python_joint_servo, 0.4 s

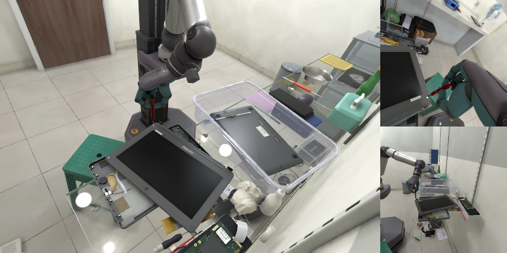R joints 30 35 -2 67 -39 82 100, 469 -396 95, -2 -5 -100, -57 -82 5, 1, tips 18 34 107, 19 55 108, 7 45 63, -11 44 56, -22 42 51. Torso joints 522. Camera 878 -664 503, -48 53 -70, 65 75 12
arm.servo_j([0.530, 0.610, -0.034, 1.169, -0.684, 1.427, 1.747])
arm.gripper.move(0.001)
arm.move_thumb(0.018, 0.034, 0.107)
arm.move_index(0.019, 0.055, 0.108)
arm.move_middle(0.007, 0.045, 0.063)
arm.move_ring(-0.011, 0.044, 0.056)
arm.move_little(-0.022, 0.042, 0.051)
torso.move(0.522)

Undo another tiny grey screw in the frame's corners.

arm.servo_j([0.524, 0.861, -0.124, 0.753, -0.502, 1.898, 2.070])
arm.gripper.move(0.000)
arm.move_thumb(0.018, 0.040, 0.104)
arm.move_index(0.020, 0.050, 0.105)
